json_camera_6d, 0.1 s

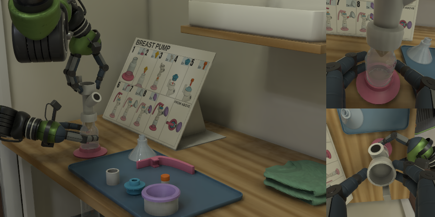R -207 -64 1490, 2 96 27, -81 17 -56, 40, tips 0 -28 145, 12 28 146, -12 29 146. L -210 75 1526, 79 11 61, 58 22 -79, 43, tips 0 30 144, 12 -30 146, -12 -30 146. Base. Camera 1334, -2 -96 -27
{"right": {"position": [-0.207, -0.064, 1.490], "rotation": [0.580, 0.209, -0.787, -0.814, 0.167, -0.556], "gripper": 0.040, "thumb": [0.000, -0.028, 0.145], "index": [0.012, 0.028, 0.146], "middle": [-0.012, 0.029, 0.146]}, "left": {"position": [-0.210, 0.075, 1.526], "rotation": [0.221, -0.970, -0.104, 0.577, 0.216, -0.787], "gripper": 0.043, "thumb": [0.000, 0.030, 0.144], "index": [0.012, -0.030, 0.146], "middle": [-0.012, -0.030, 0.146]}, "base": [0.000, 0.000, 0.000]}

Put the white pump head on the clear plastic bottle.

{"right": {"position": [-0.208, -0.064, 1.489], "rotation": [0.581, 0.219, -0.784, -0.814, 0.173, -0.554], "gripper": 0.025, "thumb": [0.000, -0.009, 0.139], "index": [0.012, 0.013, 0.142], "middle": [-0.012, 0.013, 0.142]}, "left": {"position": [-0.211, 0.077, 1.527], "rotation": [0.222, -0.970, -0.103, 0.578, 0.216, -0.787], "gripper": 0.029, "thumb": [0.000, -0.005, 0.129], "index": [0.012, 0.000, 0.136], "middle": [-0.012, 0.000, 0.136]}, "base": [0.000, 0.000, 0.000]}
